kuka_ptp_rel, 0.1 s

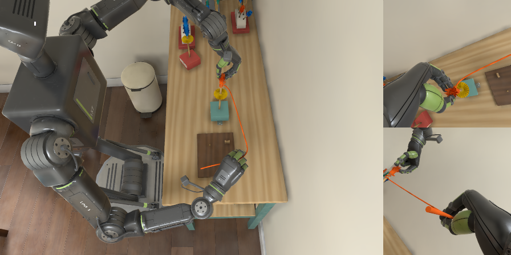R joints 19 29 -14 85 130 -39 -92, 576 -157 204, 59 67 -44, 29 33 90, 0, tips 15 43 124, 23 49 125, 6 48 125, -10 43 56, -22 42 51. L joints 106 30 -102 86 88 -82 72, 539 129 280, -33 -10 -94, -90 -26 34, 13, tips 15 -32 124, 23 -60 124, 6 -61 125, -10 -42 56, -22 -42 51. Torso joints 456. Base. Camera 471 -515 1056, -6 48 -87, 100 -2 -8

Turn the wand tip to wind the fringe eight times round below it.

R: PTP_REL {A1 0.04, A2 -0.17, A3 -0.07, A4 -0.09, A5 -0.08, A6 0.03, A7 -0.09}
L: PTP_REL {A1 0.05, A2 -1.28, A3 -0.23, A4 -0.97, A5 0.42, A6 -3.11, A7 11.41}
L: GRIP(0.0)
